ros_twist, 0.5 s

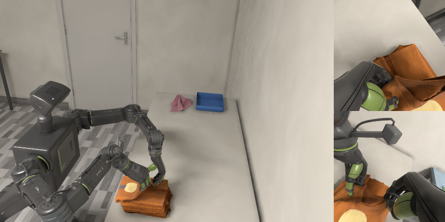R 472 -90 962, -1 24 -97, 100 1 -1, 0, tips 15 48 120, 21 56 124, 4 57 124, -12 55 121, -28 56 109. L 494 10 882, -52 -25 -82, -84 -1 54, 29, tips 15 -26 124, 21 -69 125, 4 -71 125, -12 -71 121, -28 -73 110. Base. Camera 671 -1021 1827, -9 88 -47, 99 12 4

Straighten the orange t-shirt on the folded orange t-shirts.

right_twist: {linear: {x: 0.000, y: 0.000, z: 0.000}, angular: {x: 0.00, y: 0.00, z: 0.00}}
right_gripper: {position: 0.000}
right_thumb: {thumb_x: 0.000, thumb_y: 0.000, thumb_z: 0.000}
right_index: {index_x: 0.000, index_y: 0.000, index_z: 0.000}
right_middle: {middle_x: 0.000, middle_y: 0.000, middle_z: 0.000}
right_ring: {ring_x: 0.000, ring_y: 0.000, ring_z: 0.000}
right_little: {little_x: 0.000, little_y: 0.000, little_z: 0.000}
left_twist: {linear: {x: -0.010, y: 0.001, z: 0.000}, angular: {x: 0.00, y: 0.00, z: 0.00}}
left_gripper: {position: 0.030}
left_thumb: {thumb_x: 0.000, thumb_y: -0.001, thumb_z: 0.000}
left_index: {index_x: 0.002, index_y: 0.001, index_z: 0.000}
left_middle: {middle_x: -0.001, middle_y: 0.001, middle_z: 0.000}
left_ring: {ring_x: 0.000, ring_y: 0.001, ring_z: 0.000}
left_little: {little_x: 0.000, little_y: 0.001, little_z: 0.000}
cmd_vel: {linear: {x: 0.000, y: 0.000}, angular: {z: 0.000}}
